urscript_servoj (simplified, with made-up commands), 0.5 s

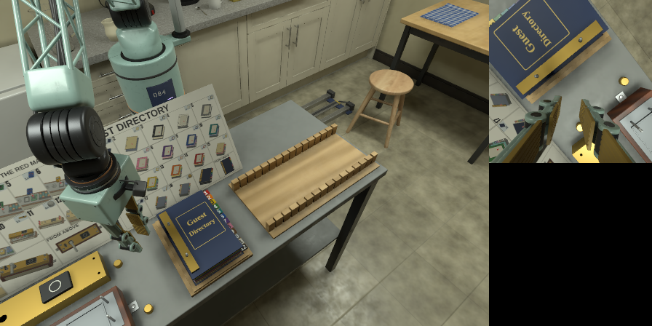R joints 23 49 81 1 50 -67, 863 -355 973, 0 1 -100, 68 -73 0, 34. Torso joints 155. Base. Camera 1310 -313 1618, -56 36 -74, 57 82 -4
servoj([0.4051, 0.8485, 1.4213, 0.0090, 0.8729, -1.1638])
rq_move(206)
set_torso([0.155])
set_base([0.000, 0.000, 0.0000])

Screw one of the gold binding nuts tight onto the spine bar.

servoj([0.4870, 0.8700, 1.4209, 0.0014, 0.8484, -1.8911])
set_base([0.000, 0.000, -0.0003])
